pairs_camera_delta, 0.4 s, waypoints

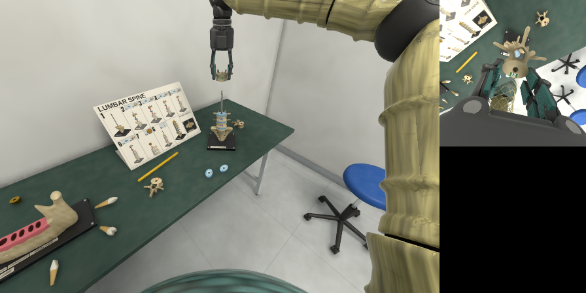R 7 -290 657, 0 77 64, 100 3 -3, 46. Base. Head -6 40. Camera 573, 0 -76 -65

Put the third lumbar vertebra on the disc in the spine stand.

position x=+4 y=-7 z=+10 rotation rx=+0.5 ry=+0.7 rz=+0.5 grip=-10 | base forward=+0 left=+0 turn_left=+0.0
